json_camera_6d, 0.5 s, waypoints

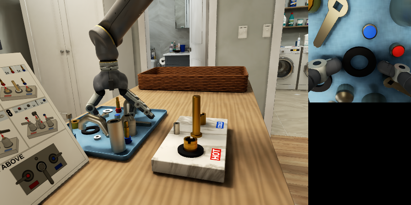R -137 62 749, 5 96 28, 98 -10 19, 57, tips 0 -41 164, 30 125 157, 0 39 167, -30 124 157. Base. Camera 1117, -5 -96 -28
{"arm": {"position": [-0.137, 0.062, 0.749], "rotation": [-0.214, -0.264, 0.941, 0.976, -0.105, 0.193], "gripper": 0.057, "thumb": [0.000, -0.041, 0.164], "index": [0.030, 0.125, 0.157], "middle": [0.000, 0.039, 0.167], "ring": [-0.030, 0.124, 0.157]}, "base": [0.000, 0.000, 0.000]}

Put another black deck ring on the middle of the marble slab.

{"arm": {"position": [-0.137, 0.065, 0.750], "rotation": [-0.214, -0.264, 0.940, 0.976, -0.104, 0.193], "gripper": 0.045, "thumb": [0.000, -0.035, 0.157], "index": [0.030, 0.125, 0.157], "middle": [0.000, 0.033, 0.160], "ring": [-0.030, 0.125, 0.157]}, "base": [0.000, 0.000, 0.000]}
